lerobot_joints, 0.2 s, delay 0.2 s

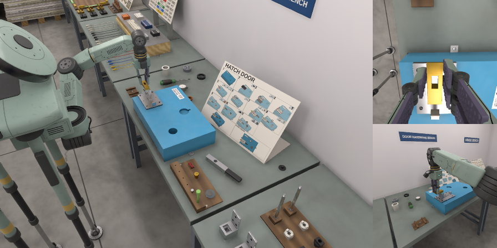R joints -85 107 75 90 72 104 -99, 638 309 176, 0 0 -100, 100 -2 0, 23. Torso joints 607. Base. Camera 258 -981 1042, 33 67 -67, 90 -45 0
{"j1.pos": -84.7, "j2.pos": 107.2, "j3.pos": 74.7, "j4.pos": 90.4, "j5.pos": 72.2, "j6.pos": 104.3, "j7.pos": -99.3, "grip.pos": 19, "t1.pos": 607.5, "forward.pos": 0.0, "left.pos": 0.0, "turn_left.pos": 0.0}

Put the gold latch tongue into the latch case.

{"j1.pos": -84.5, "j2.pos": 106.6, "j3.pos": 75.3, "j4.pos": 90.7, "j5.pos": 72.8, "j6.pos": 103.7, "j7.pos": -99.0, "grip.pos": 12, "t1.pos": 607.5, "forward.pos": 0.0, "left.pos": 0.0, "turn_left.pos": 0.0}
